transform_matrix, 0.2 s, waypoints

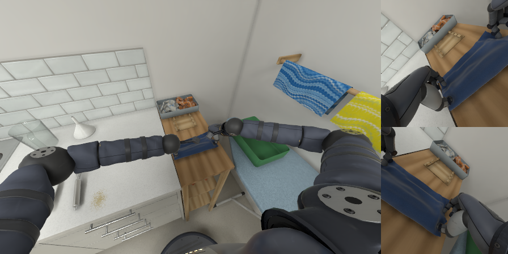R 522 -303 932, 0 0 -100, 100 7 0, 17, tips 15 25 124, 16 70 125, 6 44 75, -10 40 66, -22 40 59. L 524 -90 933, 0 0 -100, -99 15 0, 17, tips 15 -24 124, 15 -69 125, 7 -43 75, -10 -40 66, -21 -39 59. Base. Head -20 46. Camera 126 -28 1511, 66 -24 -72, -34 -94 0
right matrix: -0.067 0.998 0.000 0.522 0.998 0.067 -0.001 -0.303 -0.001 0.000 -1.000 0.932; gripper: 0.017; thumb: 0.015 0.025 0.124; index: 0.016 0.070 0.125; middle: 0.006 0.044 0.075; ring: -0.010 0.040 0.066; little: -0.022 0.040 0.059
left matrix: -0.150 -0.989 -0.003 0.524 -0.989 0.150 -0.003 -0.090 0.003 0.002 -1.000 0.933; gripper: 0.017; thumb: 0.015 -0.024 0.124; index: 0.015 -0.069 0.125; middle: 0.007 -0.043 0.075; ring: -0.010 -0.040 0.066; little: -0.021 -0.039 0.059
base: 0.000 0.000 0.000
head: -0.350 0.797

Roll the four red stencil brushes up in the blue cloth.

right matrix: -0.066 0.998 0.000 0.522 0.998 0.066 -0.001 -0.303 -0.001 0.000 -1.000 0.929; thumb: 0.015 0.024 0.124; index: 0.015 0.070 0.125; little: -0.021 0.040 0.059
left matrix: -0.150 -0.989 -0.002 0.523 -0.989 0.150 -0.003 -0.090 0.003 0.002 -1.000 0.929; thumb: 0.015 -0.025 0.124; index: 0.015 -0.070 0.125; middle: 0.006 -0.043 0.074; little: -0.021 -0.039 0.060
